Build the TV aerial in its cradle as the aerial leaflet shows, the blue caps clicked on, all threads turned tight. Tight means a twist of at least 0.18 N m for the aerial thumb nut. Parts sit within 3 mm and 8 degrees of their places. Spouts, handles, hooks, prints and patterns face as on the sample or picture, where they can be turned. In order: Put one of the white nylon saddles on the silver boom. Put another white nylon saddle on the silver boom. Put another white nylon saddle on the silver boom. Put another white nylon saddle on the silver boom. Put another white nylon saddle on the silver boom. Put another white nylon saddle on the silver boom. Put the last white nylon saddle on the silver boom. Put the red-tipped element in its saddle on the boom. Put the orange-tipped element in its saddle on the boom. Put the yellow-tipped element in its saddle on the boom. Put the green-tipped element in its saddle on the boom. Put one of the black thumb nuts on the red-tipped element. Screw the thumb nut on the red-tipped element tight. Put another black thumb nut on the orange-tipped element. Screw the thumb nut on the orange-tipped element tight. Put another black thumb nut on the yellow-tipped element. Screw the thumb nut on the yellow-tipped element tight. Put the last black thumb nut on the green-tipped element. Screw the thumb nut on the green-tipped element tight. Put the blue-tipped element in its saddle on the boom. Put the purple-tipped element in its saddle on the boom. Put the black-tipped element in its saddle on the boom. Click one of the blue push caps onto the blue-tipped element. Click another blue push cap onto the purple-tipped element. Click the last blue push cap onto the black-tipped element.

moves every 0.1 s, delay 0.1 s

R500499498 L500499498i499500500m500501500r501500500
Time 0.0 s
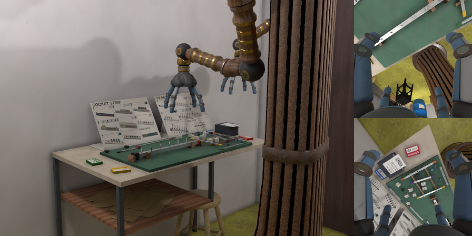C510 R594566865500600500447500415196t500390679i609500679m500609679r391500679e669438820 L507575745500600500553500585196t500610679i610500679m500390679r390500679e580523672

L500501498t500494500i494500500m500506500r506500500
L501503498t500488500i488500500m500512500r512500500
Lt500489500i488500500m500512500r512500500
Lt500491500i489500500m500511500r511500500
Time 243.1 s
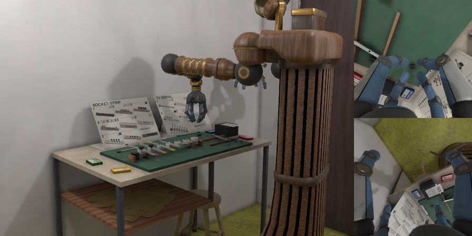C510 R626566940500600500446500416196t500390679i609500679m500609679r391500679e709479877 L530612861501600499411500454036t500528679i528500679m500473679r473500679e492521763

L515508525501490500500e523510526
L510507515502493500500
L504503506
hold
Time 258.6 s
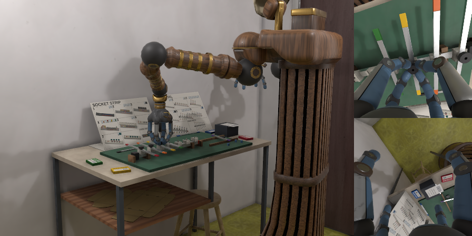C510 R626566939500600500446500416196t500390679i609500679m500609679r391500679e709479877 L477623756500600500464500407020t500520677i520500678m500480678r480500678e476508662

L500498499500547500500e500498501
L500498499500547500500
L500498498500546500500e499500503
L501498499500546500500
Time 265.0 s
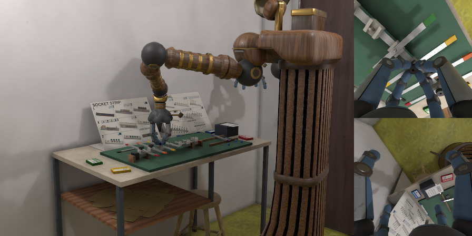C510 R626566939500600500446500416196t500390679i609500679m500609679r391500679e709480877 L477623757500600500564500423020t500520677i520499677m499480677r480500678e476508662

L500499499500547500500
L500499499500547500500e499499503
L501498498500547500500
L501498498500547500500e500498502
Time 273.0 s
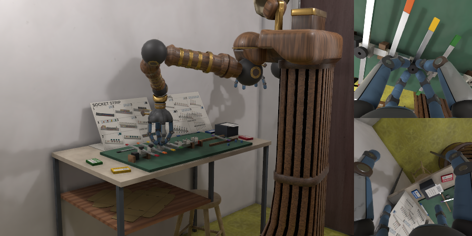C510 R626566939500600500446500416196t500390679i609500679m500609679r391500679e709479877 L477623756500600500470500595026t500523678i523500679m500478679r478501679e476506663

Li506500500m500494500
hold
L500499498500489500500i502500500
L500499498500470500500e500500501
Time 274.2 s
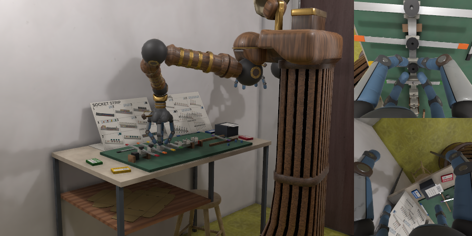C510 R626566939500600500446500416196t500390679i609500679m500609679r391500679e709479877 L477623756499600500400499497038t500529678i529500679m500471679r471500679e477505663

L500499499500453500500
L500499499500453500500e499500501
L500500498501453500500e500500501
L500500498501453500500
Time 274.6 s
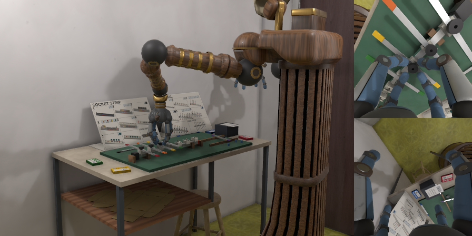C510 R626566939500600500446500416196t500390679i609500679m500609679r391500679e709480877 L477623757500600500427500431038t500529678i529500679m500471679r471500679e476506663

L501500499500453500500e499502502
L501499499500453499500e499499503
L500499499500453500500
L500500499500453500500e499502501
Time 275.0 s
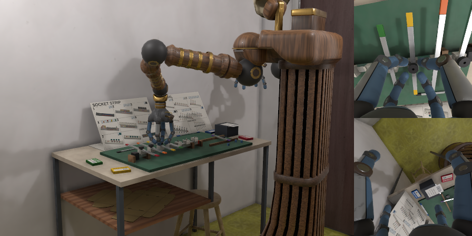C510 R626566939500600500446500416196t500390679i609500679m500609679r391500679e709480877 L477623756500600500491500400038t500529678i529500679m500471679r471500679e477505663

L501500499501454500500
L500499498501454500500e500501500
L500499498500453500500
L500500499500453500500e499501503
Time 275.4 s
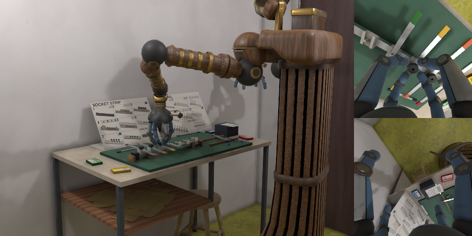C510 R626566939500600500446500416196t500390679i609500679m500609679r391500679e709480877 L477623756500600500559500419038t500529678i529500679m500471679r471500679e477506663

L500501499500453500500
L500501499500453500500t500495500i495500500m500505500r505500500e499502501
L501501498501453500500t500490500i489500500m500511500r511500500
L501501498501465500500t500489500i488500500m500512500r512500500e500500501
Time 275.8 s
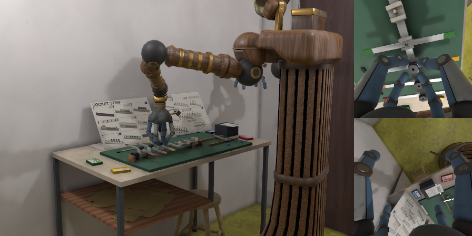C510 R626566939500600500446500416196t500390679i609500679m500609679r391500679e709480877 L477623757500600500598500479036t500528678i528500679m500472679r472500679e476506663

L500500498500501500500t500499500i498500499m500502499r503500499
L500500499500534500500t500496497i493500495m499507495r507500495
L500501499500546500500t500491493i485501490m500515490r514499490e499502501
L500500499500547500500t500488492i482501489m501518489r518499489
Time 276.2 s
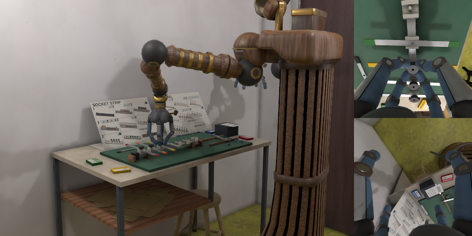C510 R627566939500600500446500416196t500390679i609500679m500609679r391500679e709480877 L477624756500600500599500484024t500521679i522499678m499478678r479501679e476507663

L500499499500547500500e499500503
L501498499500548500500t500489494i484501491m502516491
L501498499500548500500e500497502
L501498499500547500500i484502491
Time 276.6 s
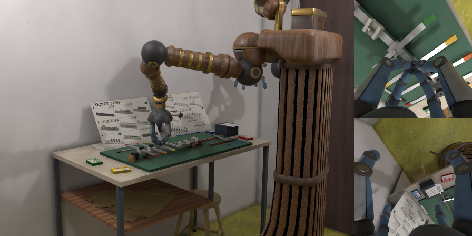C510 R626566939500600500446500416196t500390679i609500679m500609679r391500679e709479877 L477624756500600500563500422021t500520677i520499677m499480677r480501677e476507663

L500498498500547500500e500498502
L500498498500547500500
L500498499500547500500e499500502
L500498499500547500500
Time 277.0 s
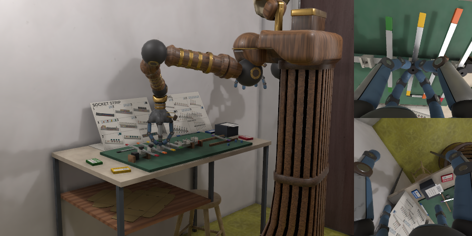C510 R626566939500600500446500416196t500390679i609500679m500609679r391500679e709480877 L477624756500600500496500400021t500520677i520500677m499480677r480501677e476506663

L501498499500547500500r516497491e499500502
L501498498500547500500e500497502
L501498499500547500500
L500498499500547500500e499501501
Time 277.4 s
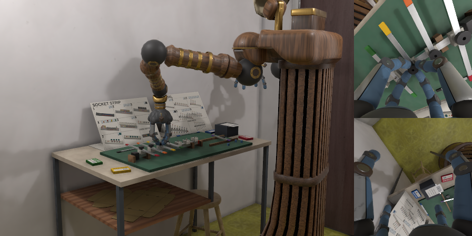C510 R626566939500600500446500416196t500390679i609500679m500609679r391500679e709480877 L477624756500600500437500422021t500520677i520500677m499480677r480501677e476506663

L500498498501547500500e500499501
L500498498501547500500
L501498499500547501500e500499502
L501498499500547501500
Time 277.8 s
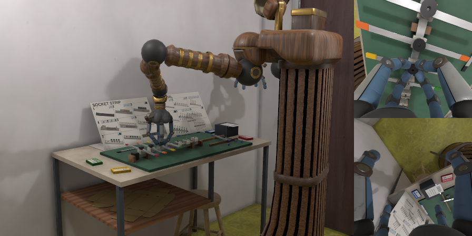C510 R626566939500600500446500416196t500390679i609500679m500609679r391500679e709480877 L477624756500600500400500492021t500520677i520500677m500480677r480501677e476506663

L500498499500547500500e499500503
L500498498500547500500
L500498498500547500500t500493496i489502494m502510494r511498494e500498502
L501498499500547500500t500498499i497500499m500503499r503500499
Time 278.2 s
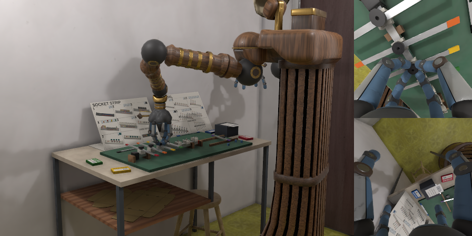C510 R626566940500600500446500416196t500390679i609500679m500609679r391500679e709479877 L477624756500600500420500560021t500520677i520500677m500480677r480501677e476506663

L501498499500545500500t500501500i501500500m500499500r499500500e500498501
L500498498500529500500t500501500i501500500m500499500r499500500
Lt500502499i502500499m500498499r498499499
Lt500502499i502500499m500498499r498499499
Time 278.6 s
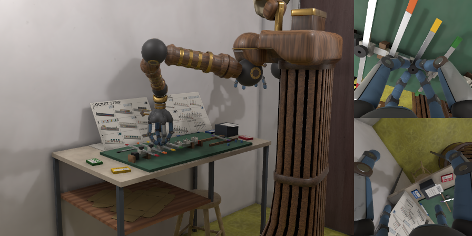C510 R626566939500600500446500416196t500390679i609500679m500609679r391500679e709480877 L477624756500600500466500594024t500522678i522499678m499478678r478501678e477505664

Lt500503500i503500500m500497500r497500500
L501500499501498500500r498500500
L501499499501482500500t500502501i503500501m500497501r497500501
L500498499500463500500t500503501i503500501m501497501r497500501e499501501
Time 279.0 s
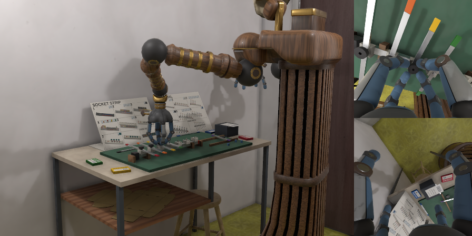C510 R626566939500600500446500416196t500390679i609500679m500609679r391500679e709480877 L477623756500600500469500595029t500525677i524499677m499476677r476501678e477505664

L500498499500455500500t500503501i503501501m501497501
L501499499500453500500r498499501e499500502
L501500498500453500500i502500501m500498501
L500499498500453500500e500499502
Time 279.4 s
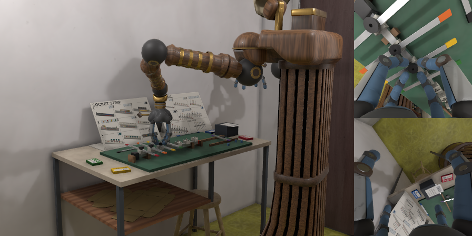C510 R626566939500600500446500416196t500390679i609500679m500609679r391500679e709480877 L477623757500600500418500558036t500528678i527500678m500473678r473500678e477505663

L500500499500453500500r499500500
L500499499500453500500e499501502
L501499499501453500500
L500500499500453500500e499500501
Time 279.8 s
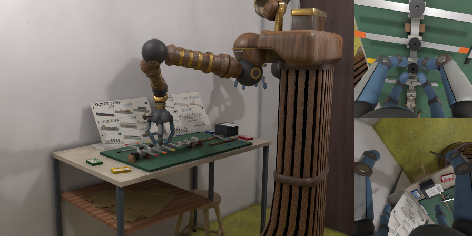C510 R626566939500600500446500416196t500390679i609500679m500609679r391500679e709480877 L477623756500600500401500489037t500528678i528500679m500472679r472500679e477505663

L500500498500453500500
L500499499500453500500e499501502
L501500499500453500500e499500502
L500500499500453500500
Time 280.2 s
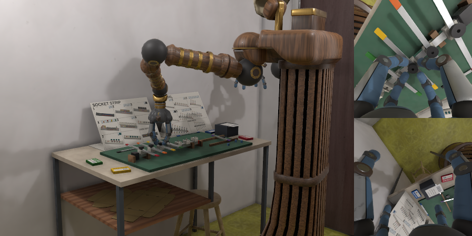C510 R626566939500600500446500416196t500390679i609500679m500609679r391500679e709480877 L477623756500600500426500432037t500528678i528500679m500472679r471500679e477505663

L500500498500454500500e500500501
L500499498501454500500
L501499499501453500500e500499501
L501499499500453500500
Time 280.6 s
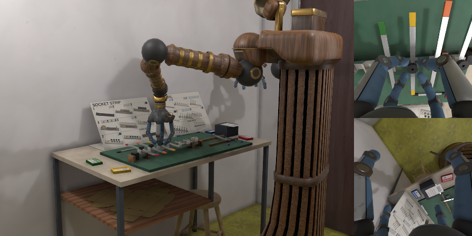C510 R626566939500600500446500416196t500390679i609500679m500609679r391500679e709480877 L476623756500600500498500400037t500528678i528500679m500472679r471500679e477505663

L500500499500453500500
L500500499500453500500e499501501
L500500498500453500500
L501500499501453500500e499502501
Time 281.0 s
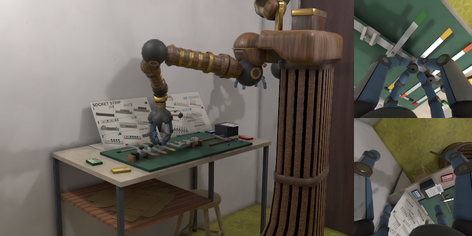C510 R626566939500600500446500416196t500390679i609500679m500609679r391500679e709480877 L477623757500600500565500424037t500528678i528500679m500472679r471500679e477505664

L501501499501453500500t500499500i498500500m500502500r502500500e499501501
L500501498500453500500t500493500i492500500m500507500r508500500
L500501498500453500500t500489500i488500500m500512500r512500500e499503501
L500500499501466500500t500489500i489500500m500512500r512500500
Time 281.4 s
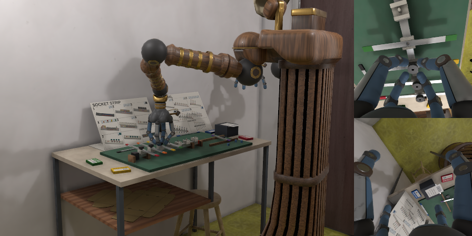C510 R626566939500600500446500416196t500390679i609500679m500609679r391500679e709479877 L477624756500600500599500486033t500526678i526500679m500474679r474500679e476505664

L500499499501485500500t500499499i496500498m500503498r503500498
Lt500495495i489499492m499510492r511501492
Lt500489491i481499486m499518487r518501487
Lt500492495i486499491m499513492r513501492
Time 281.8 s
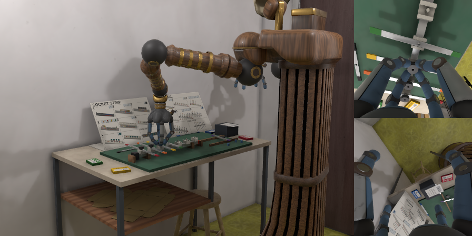C510 R626566939500600500446500416196t500390679i609500679m500609679r391500679e709479877 L477624756500600500598500518023t500522679i521501679m501479679r479499679e476506663

Lm499511494
hold
L501497499i487498493r513501493
hold
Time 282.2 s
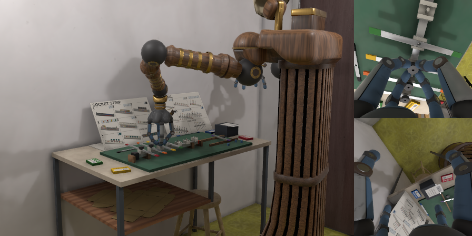C510 R626566939500600500446500416196t500390679i609500679m500609679r391500679e709479877 L477624756500600500598500517022t500521677i521501678m500480678r479500678e476506663

L500497499
hold
hold
L501498499500517500500e500497503
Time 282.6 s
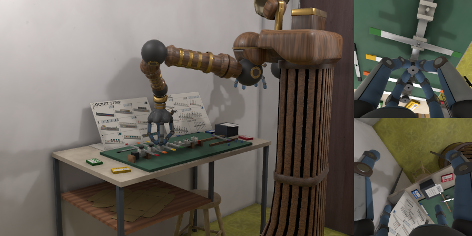C510 R626566939500600500446500416196t500390679i609500679m500609679r391500679e709479877 L477624757500600500598500517022t500521677i521500678m500480678r479500678e476506663

L501498499500534500500
L500497499500542500500t500492495i486499492m500513493r514502492e500499502
L500497498500545500500t500490494i483499490m500515491r517501490
L500498498500547500500t500488493i481499489m500517490r519501489e499501501
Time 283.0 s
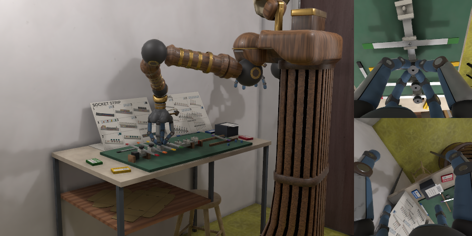C510 R626566939500600500446500416196t500390679i609500679m500609679r391500679e709480877 L477624757500600500597500475022t500521677i521500678m500480678r479500678e477505664

L501499499500547500500
L501498499500547500500e499500503
L501498499500547500500
L500498499500547500500e500498502
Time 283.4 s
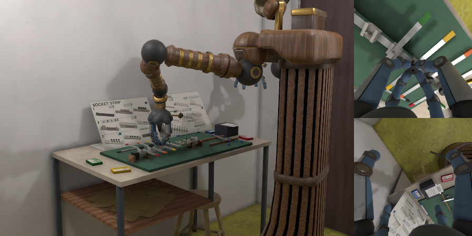C510 R626566939500600500446500416196t500390679i609500679m500609679r391500679e709479877 L477624757500600500564500423021t500521677i520500678m500480677r480500678e476506663

L500498498500547500500
L500497498500547500500e500499501
L501497499500547500500
L501498499500547500500e499500502
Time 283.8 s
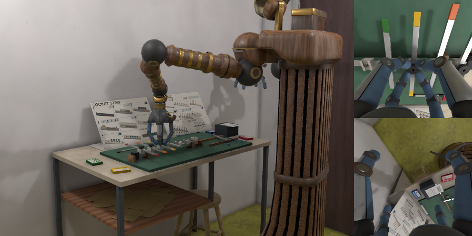C510 R626566939500600500446500416196t500390679i609500679m500609679r391500679e709480877 L477624757500600500488500401021t500521677i520500678m500480677r480500678e476505663

L500498499500547500500e499499502
L500498499500548500500e500497502
L501498499500548500500
L501498498500547500500e500500500
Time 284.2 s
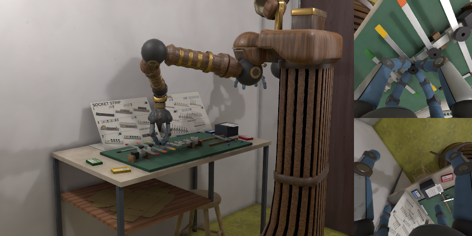C510 R626566939500600500446500416196t500390679i609500679m500609679r391500679e709480877 L477624757500600500425500434021t500521677i520500678m499480677r480501678e476505664

L500498498501547500500
L500498499501547500500t500490495i484501491m503515492r517500490e500499501
L501498499500547500500t500491495i486502492m503514493r516499491
L501498499500545501500t500492496i489503494m504511494r514498492e499500502
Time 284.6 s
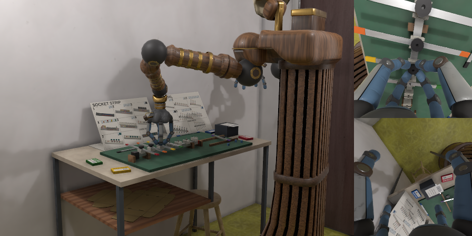C510 R626566939500600500446500416196t500390679i609500679m500609679r391500679e709480877 L477624757500600500400500500022t500521677i520498677m498480677r479502678e477505663

L501498499500542500500m505511494
L500498499500540500500i487504493m505512493r515497492e500498501
L500498498500540500500t500490495i484505492m506515492r517495491
L500497498500531500500t500491496i485508492m507512494r513493493
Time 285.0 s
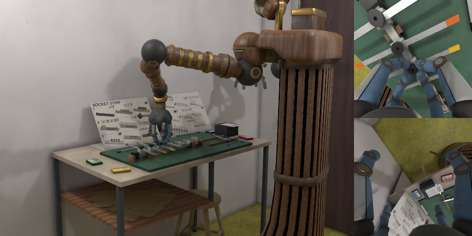C510 R626566939500600500446500416196t500390679i609500679m500609679r391500679e709480877 L477624757500600500420500560022t500521677i521496678m497480677r480504677e476505664

L500498499501517500500
L501498499501508500500i487509493r513492493
L501498499500506500500t500491494i485509491m507514492r515491491e499497503
L500498499500507500500t500489494i483510490m507516491r517491491
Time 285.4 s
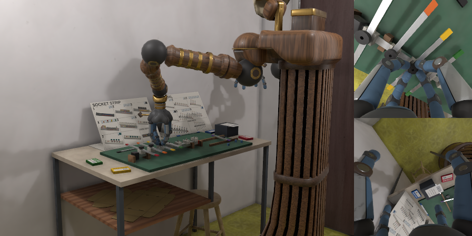C510 R626566939500600500446500416196t500390679i609500679m500609679r391500679e709480877 L477624757500600500443500582021t500520678i520497678m497480677r480504677e477506663

L500498499500507500500t500488493i482510489m508517490r518490490
L501498498500505500500
Li482511489r518490489
L500499498500500500500
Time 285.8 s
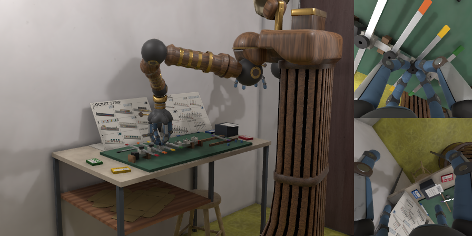C510 R626566939500600500446500416196t500390679i609500679m500609679r391500679e709480877 L477624757500600500450500586020t500520677i520498677m498480677r481503677e476505664

L500499499m508517490r518489489
L501499499
hold
Li481511489m509517490r517488490
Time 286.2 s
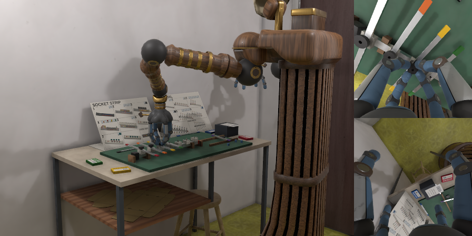C510 R626566939500600500446500416196t500390679i609500679m500609679r391500679e709479877 L477624757500600500449501586020t500520677i520498678m498480677r481503677e476505664

hold
L500498499501506500500
L500498499501513500500
L500498498500513500500
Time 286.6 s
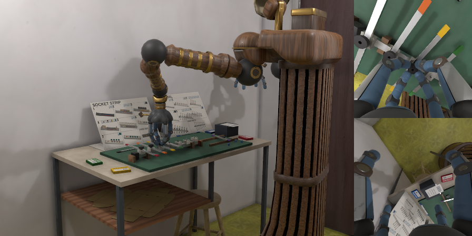C510 R626566939500600500446500416196t500390679i609500679m500609679r391500679e709480877 L477624757500600500450500586020t500520677i520499678m499480677r481500677e476505664

L500498498500507500500i481511488r517491490
hold
L501498499
Lt499489494i481508489m506516491r516494491
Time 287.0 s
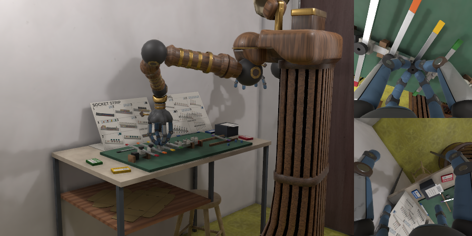C510 R626566939500600500446500416196t500390679i609500679m500609679r391500679e709480877 L477624757500600500461500592020t500520677i521500678m499480677r481500677e476506663

Lt500495497i491504495m504508496r508496496
Lt500501500i500499500m501500500r500499500
Li501500500m500499500r499500500
Lt500501500i501501500m500498500r498499500
Lt500502499i501501499m500498499r498500499
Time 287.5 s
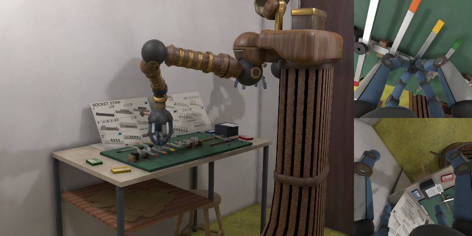C510 R626566939500600500446500416196t500390679i609500679m500609679r391500679e709479877 L477624757500600500462500592024t500522678i523498679m499478678r479500678e476506663

Lt500503499i502501499m500497499r497500499
Lt500508501i508501500m501493501r492500501
Li508501501m501492502r491500502
hold
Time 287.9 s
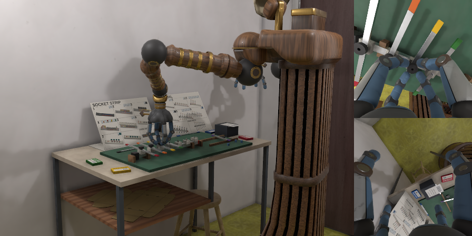C510 R626566939500600500446500416196t500390679i609500679m500609679r391500679e709480877 L477624757500600500462500592035t500528678i527500678m499473678r474500678e476506663

Lt500502501
Lm500498500
Lt500501500r499500500
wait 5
L500501498
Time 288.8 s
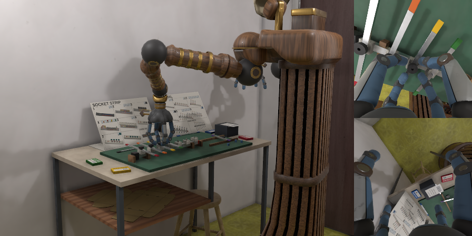C510 R626566939500600500446500416196t500390679i609500679m500609679r391500679e709480877 L477624757500600500462500592044t500531678i531500679m500468679r469500679e476506663

hold
L500501499
L500500499
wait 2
L500499499
L500497499
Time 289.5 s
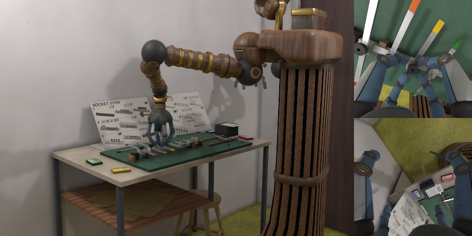C510 R626566939500600500446500416196t500390679i609500679m500609679r391500679e709480877 L477624757500600500462500592044t500531678i531500679m500468679r469500679e476506663

L501489499e502490501
L503481501500497500500t500504500i503500500m500497500r496500500
L512476512500491500500t500509500i509500500m500491500r491500500
L522475525500486500500t500514500i514500500m500486500r486500500
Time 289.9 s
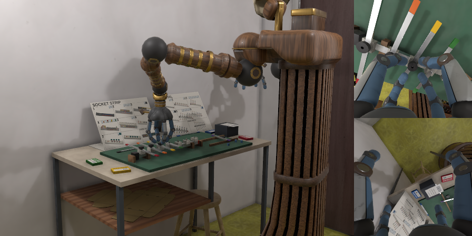C510 R626566939500600500446500416196t500390679i609500679m500609679r391500679e709480877 L477620757500600500460500592045t500532678i532500679m500468679r468500679e477502663

L529481534500484500500t500516500i517500500m500483500r483500500e494490536
L532489538500483500500t500517500i518500500m500482500r482500500e493493544
L533494540500482500500t500517500i519500500m500482500r481500500e493498548
L533497540500482500500t500517500i519500500m500481500r481500500e494503549
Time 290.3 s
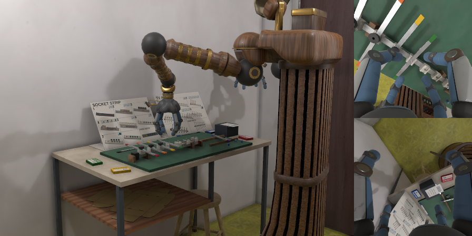C510 R627566939500600500446500416196t500390679i609500679m500609679r391500679e709480877 L487612769500600500443500582076t500548678i547500679m500453679r453500679e475498677

L534498539501482500500t500513500i514500500m500486500r486500500e496505548
L534499539501482500500e499505550
L534499539501483500500e501505550
L534499540500483499500e504505552
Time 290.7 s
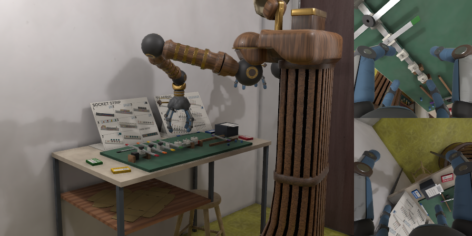C510 R626566939500600500446500416196t500390679i609500679m500609679r391500679e709479877 L503611790499600500420500560118t500569679i568500679m500432679r432500679e473498699

L534499540500482499500e507506553
L534500539501482500500e509506550
L534500539501483500500e512506550
L534499539501483500500e514507549
